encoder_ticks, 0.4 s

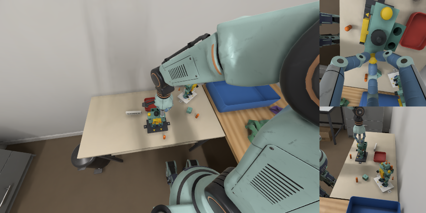R joints -27 6 121 -7 45 44, 328 168 195, 0 -1 -100, 98 -20 0, 12, tips 0 -14 146, 13 6 146, -12 7 146. Torso joints 251. Base. Camera 43 206 705, 53 -3 -85, -6 -100 0
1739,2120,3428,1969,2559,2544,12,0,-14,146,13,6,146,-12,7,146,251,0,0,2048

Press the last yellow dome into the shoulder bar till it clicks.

1741,2133,3430,1972,2547,2541,0,0,-6,142,4,1,141,-3,1,141,251,0,0,2048
